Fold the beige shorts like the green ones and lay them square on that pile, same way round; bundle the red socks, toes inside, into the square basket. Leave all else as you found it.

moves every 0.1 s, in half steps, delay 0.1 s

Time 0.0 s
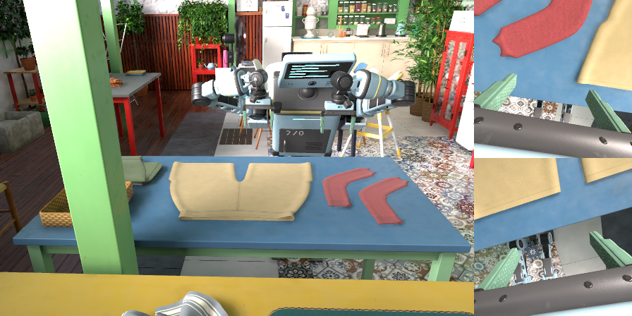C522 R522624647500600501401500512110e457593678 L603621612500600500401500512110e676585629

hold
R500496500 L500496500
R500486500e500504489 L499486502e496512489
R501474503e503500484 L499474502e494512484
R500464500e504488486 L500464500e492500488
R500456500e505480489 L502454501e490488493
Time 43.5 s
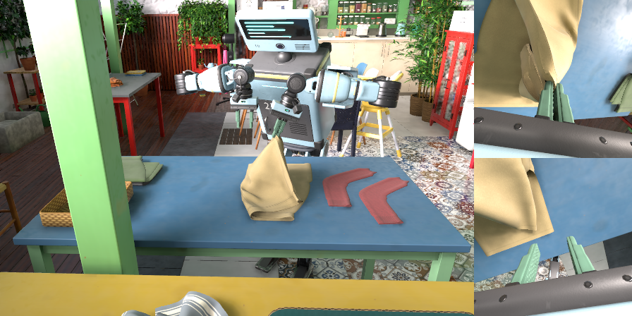C522 R506617620500600500402500521044e442576659 L532610576468595500405468499003e625568563

L484488502
L491494500
hold
hold
hold
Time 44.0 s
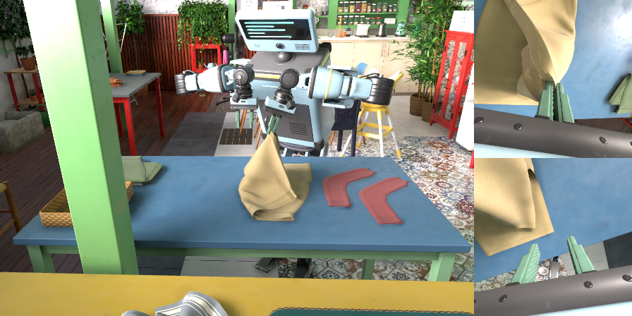C522 R506617620500600500402500521044e442576659 L529609576469595500405469500003e622567563

hold
hold
hold
hold
hold
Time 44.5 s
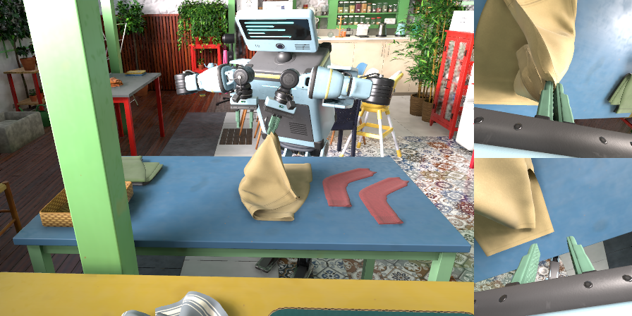C522 R506617620500600500402500521044e442576659 L529609576469595500405469500003e622567563

hold
hold
hold
hold
hold
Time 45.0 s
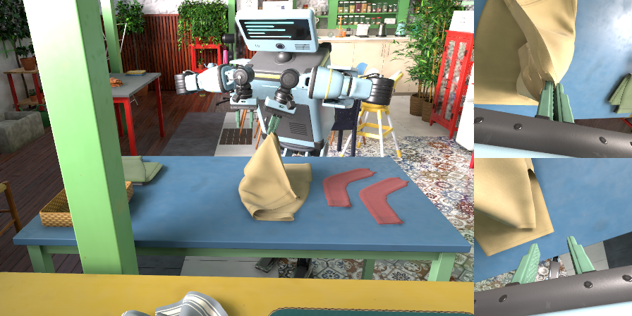C522 R506617620500600500402500521044e442576659 L529609576469595500405469500003e622567563

hold
hold
hold
hold
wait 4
L497494501501502494500
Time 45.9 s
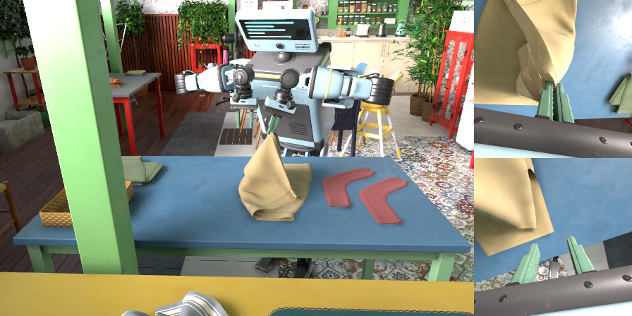C522 R506617620500600500402500521044e442576659 L529609576469595500405469500003e622567563

L495490502501502487500
L490486502500502485500
L489484504499502482500
L489482504500502480500
L490484502500502480500
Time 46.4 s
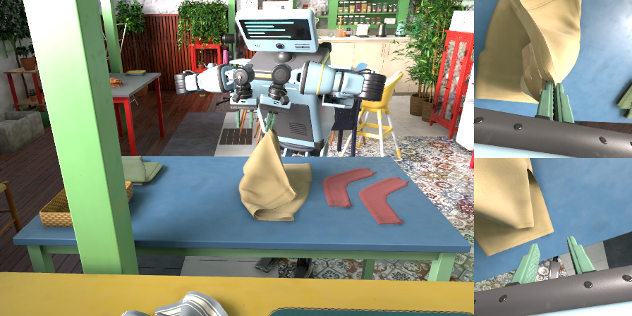C522 R506617620500600500402500521044e442576659 L527605577483599500401483502003e612562563

L490486502501502483500
L492488503499502487500
L495492502
hold
hold
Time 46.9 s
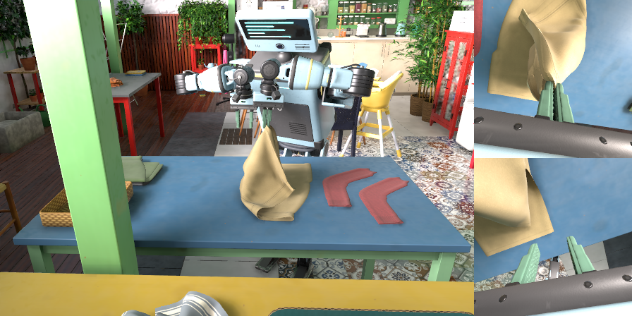C522 R506617620500600500402500521044e442576659 L525603577493600500400493503003e605559564

hold
hold
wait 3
B501499500
B502495500
L500500500501500498500 B505490500
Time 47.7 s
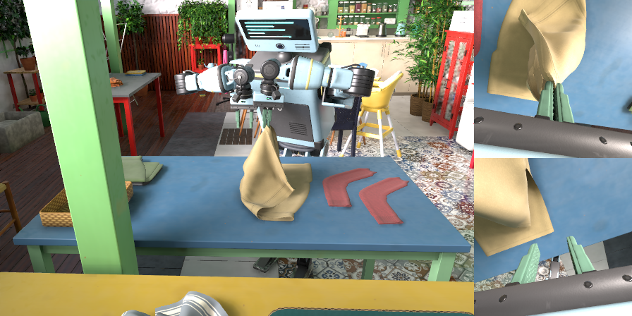C522 R505617620500600500402500521044e441576660 L525603577493600500400493503003e604559564

B508485500
B511480500
B514475500
B516471500
B518468501
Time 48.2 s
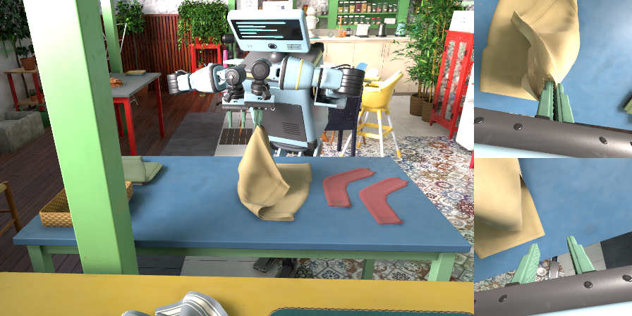C522 R496617620500600500402500521044e431576660 L515603578493600500400493503003e594559565

B519466501
B519465500
B519464500
B519464500
B519465500
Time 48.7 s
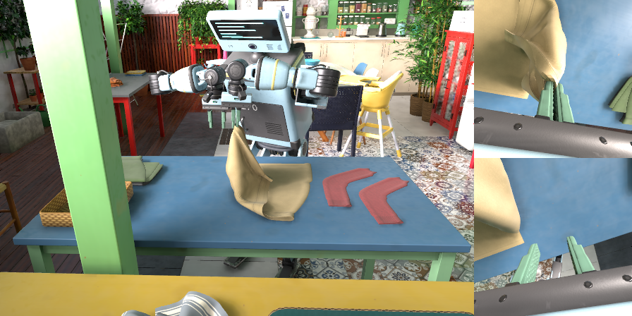C522 R474617621500600500402500521044e410576661 L494603579493600500400493503003e573559566

B518467500
B516470501
B514474501
B512478500
B510483500
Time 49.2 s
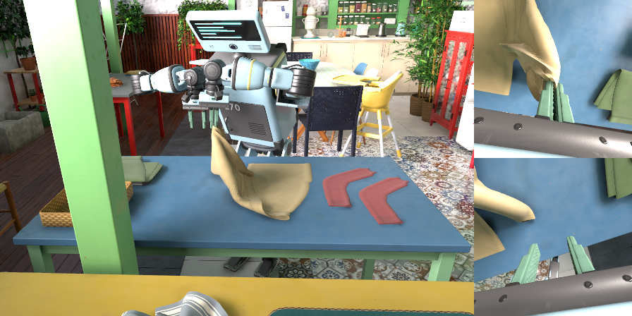C522 R454617623500600500402500521044e390576662 L474603580494600500400494503003e554559568

B507488500
B504493500
hold
hold
hold
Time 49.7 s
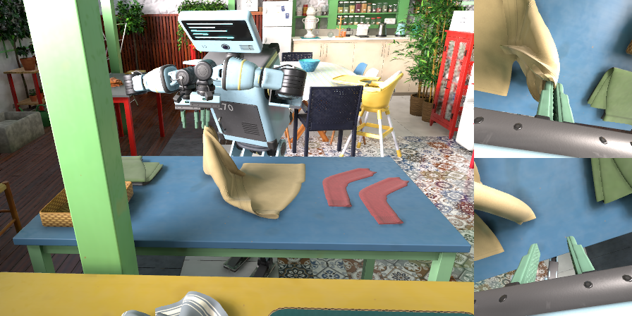C522 R448617623500600500402500521044e384576663 L467603581494600500400494503003e547559568

hold
hold
hold
hold
hold
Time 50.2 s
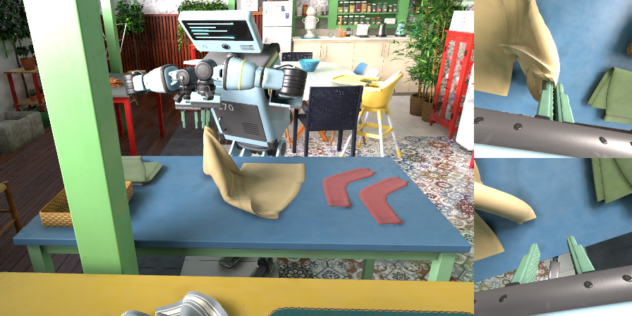C522 R448617623500600500402500521044e384576663 L468603581494600500400494503003e547559568

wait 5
R497500503 L494502499
R491498505 L487504501499500497500
R483496510500498500500 L475510502498502495500
R477494514500496500500 L464516502498502495500
R471492518 L454524502496502494500
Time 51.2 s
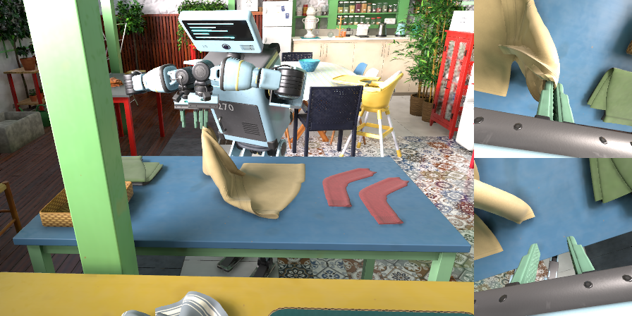C522 R445616625500600500402500520044e381576666 L464604581496600500400496504003e540560569

R467490521500496500500 L447528501494502493500
R464492522500496500500e477484538 L447532501494502493500
R465494520500496500500e478472541 L450534500494504493500
R465496520500496500500e477482542 L452536501497504492500
R464498522500496500500 L454538500497502492500
